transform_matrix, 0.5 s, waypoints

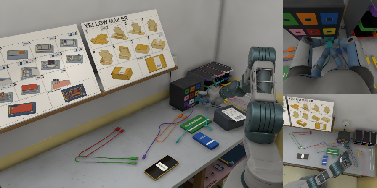R 493 -566 59, 75 -29 -60, -65 -52 -56, 22, tips 0 -30 158, 30 0 157, 0 11 156, -11 0 156. Base. Camera 37 814 854, 48 -74 -47, -85 -53 -1
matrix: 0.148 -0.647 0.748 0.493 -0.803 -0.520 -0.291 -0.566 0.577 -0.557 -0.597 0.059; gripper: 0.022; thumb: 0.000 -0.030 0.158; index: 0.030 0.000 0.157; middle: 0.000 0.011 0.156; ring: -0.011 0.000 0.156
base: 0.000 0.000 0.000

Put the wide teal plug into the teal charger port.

matrix: 0.141 -0.640 0.755 0.499 -0.799 -0.524 -0.295 -0.567 0.585 -0.562 -0.585 0.057; gripper: 0.008; index: 0.029 0.000 0.157; middle: 0.000 -0.006 0.146; ring: 0.006 0.000 0.146
